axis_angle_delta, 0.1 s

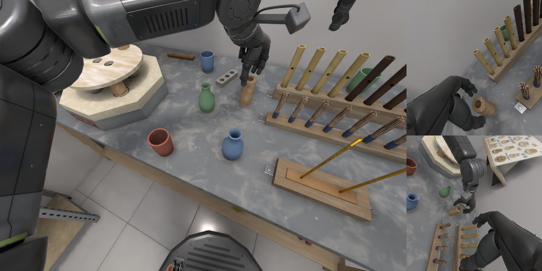R 536 -179 259, 18 -18 -97, 70 71 0, 83, tips 15 -3 124, 24 96 126, 7 96 126, -10 40 66, -21 39 60. L 644 -34 103, 0 0 -100, -87 50 0, 54, tips 15 -12 125, 23 -81 126, 7 -80 126, -10 -40 66, -21 -39 59. Base. Camera 251 16 361, 54 16 -83, 18 -98 -7

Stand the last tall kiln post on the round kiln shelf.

right position: 0.0 0.0 0.0; rotation: -1.00 0.08 -0.05 0.1; gripper: 8.3; thumb: 0.0 0.1 0.0; index: 0.0 -0.1 0.0; middle: 0.0 -0.1 0.0; ring: 0.0 0.0 0.0; little: 0.0 0.0 0.0
left position: 0.0 0.0 -1.8; gripper: 4.5; thumb: 0.0 -0.4 0.0; index: 0.0 0.5 0.0; middle: 0.0 0.6 0.0; ring: 0.0 0.0 0.0; little: 0.0 0.0 0.0
base: 0.0 0.0 0.0
